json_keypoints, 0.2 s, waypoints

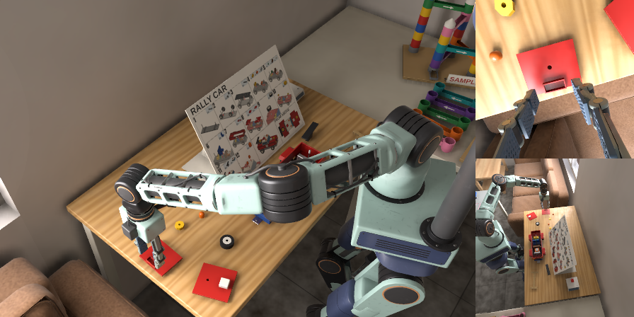R 585 250 58, 0 0 -100, -90 44 0, 54. Base. Camera 192 845 1138, 18 -66 -73, -96 -28 1
{"arm": {"points": [585.1, 249.6, 177.9, 618.4, 233.9, 57.9, 552.1, 265.9, 57.9]}, "base": [0.0, 0.0, 0.000]}

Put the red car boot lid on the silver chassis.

{"arm": {"points": [585.1, 249.1, 166.4, 618.5, 233.5, 46.4, 552.2, 265.4, 46.3]}}
